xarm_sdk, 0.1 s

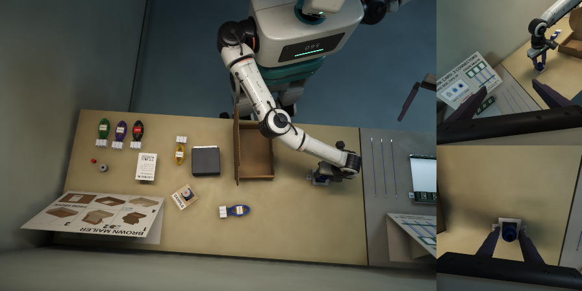R 526 56 51, 0 0 -100, 39 92 0, 52. L 461 342 319, 65 -42 -64, -69 -68 -26, 128. Base. Camera 601 -433 1256, -25 7 -96, 25 97 1
right.set_servo_cartesian([525.9, 56.1, 51.3, 179.9, 0.1, 156.8])
right.set_gripper_position(346)
left.set_servo_cartesian([461.0, 342.1, 319.3, -157.7, -46.4, -62.2])
left.set_gripper_position(850)
base.move(0.0, 0.0, 0.0)

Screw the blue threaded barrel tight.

right.set_servo_cartesian([526.0, 56.1, 51.3, 179.9, 0.1, 156.8])
right.set_gripper_position(80)
left.set_servo_cartesian([461.0, 342.2, 319.3, -157.7, -46.4, -62.2])
base.move(0.1, -0.1, 0.0)
